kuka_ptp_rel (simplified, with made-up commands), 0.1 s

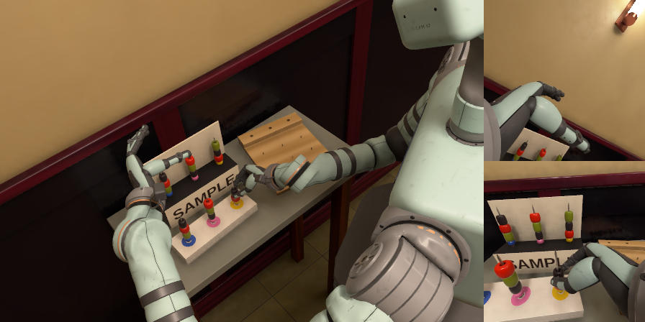R joints 17 16 -45 105 0 -82 143, 473 -49 80, 53 51 -68, 70 -72 0, 6, tips 15 25 105, 13 49 105, 6 38 53. L joints 31 47 -16 110 113 -33 49, 486 116 402, -7 -100 -4, -98 8 -19, 81, tips 13 10 103, 18 -89 104, 3 -89 105. Torso joints 367. Camera 17 538 962, 40 -56 -72, -87 -47 -12

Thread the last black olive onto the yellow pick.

R: GRIP(0.0)
